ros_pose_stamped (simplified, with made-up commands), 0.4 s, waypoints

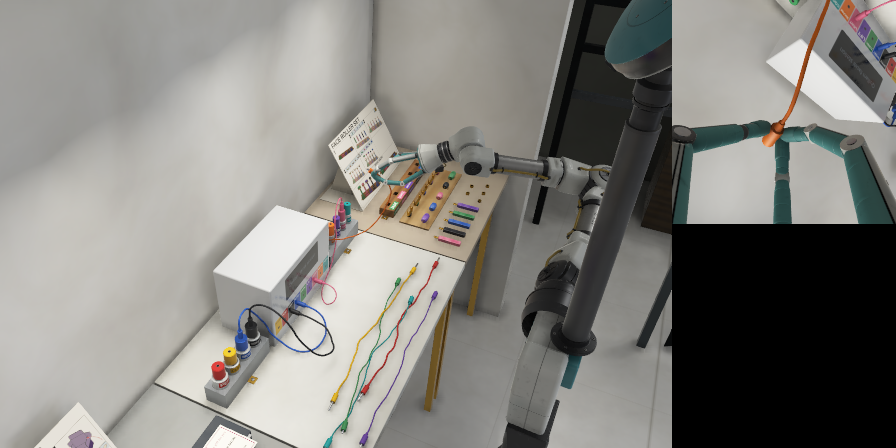R 622 -444 1308, 84 29 -46, -33 94 -3, 6, tips 0 -21 198, 2 0 200, -4 0 201. Base. Camera -9 978 2341, 37 -69 -62, -88 -47 0
pose: {position: {x: 0.6220, y: -0.4444, z: 1.3081}, orientation: {x: -0.151, y: 0.840, z: 0.077, w: 0.516}}
gripper: {position: 0.0062}
thumb: {thumb_x: 0.0000, thumb_y: -0.0215, thumb_z: 0.1976}
index: {index_x: 0.0024, index_y: 0.0004, index_z: 0.1997}
middle: {middle_x: -0.0045, middle_y: 0.0004, middle_z: 0.2007}
base: {forward: 0.0000, left: 0.0000, turn_left: 0.000}

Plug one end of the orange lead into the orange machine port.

pose: {position: {x: 0.6979, y: -0.4863, z: 1.3904}, orientation: {x: -0.045, y: 0.805, z: 0.024, w: 0.591}}
gripper: {position: 0.0412}
thumb: {thumb_x: 0.0000, thumb_y: 0.0046, thumb_z: 0.1886}
index: {index_x: -0.0336, index_y: -0.0196, index_z: 0.1777}
middle: {middle_x: 0.0356, middle_y: -0.0207, middle_z: 0.1767}
base: {forward: 0.0001, left: 0.0000, turn_left: 0.000}
